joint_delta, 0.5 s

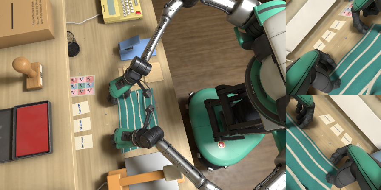R joints 121 34 -117 91 71 -44 53, 661 -93 775, 0 1 -100, 96 27 1, 33, tips 15 23 124, 24 71 125, 6 71 125, -10 41 66, -22 39 60. L joints 109 35 -100 89 64 -53 48, 662 78 775, 1 0 -100, -96 29 -1, 33, tips 15 -23 124, 21 -71 126, 4 -71 125, -12 -72 121, -28 -74 109. Torso joints 119. Base. Camera 613 224 1651, -5 -34 -94, -99 15 0

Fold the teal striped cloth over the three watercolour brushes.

R502505499509494499506487t501512498i499494500m500494499r500500498l501500498 L499506499508496499504487t501488498i500507499m500504499r500507500l500507500 B500500500
